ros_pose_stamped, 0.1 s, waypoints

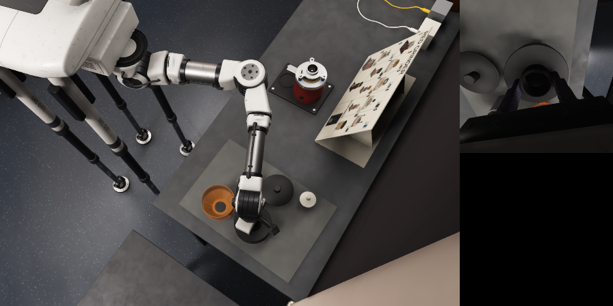R 707 -286 72, 1 0 -100, -13 -99 0, 56. Base. Camera 834 -534 1324, -20 33 -92, 94 34 -8
pose: {position: {x: 0.7070, y: -0.2859, z: 0.0721}, orientation: {x: 0.998, y: -0.064, z: 0.003, w: 0.000}}
gripper: {position: 0.0557}
base: {forward: 0.0000, left: 0.0000, turn_left: 0.000}

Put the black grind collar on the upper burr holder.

pose: {position: {x: 0.7137, y: -0.2859, z: 0.1166}, orientation: {x: 0.998, y: -0.057, z: 0.003, w: -0.001}}
gripper: {position: 0.0459}
base: {forward: -0.0010, left: 0.0000, turn_left: 0.000}
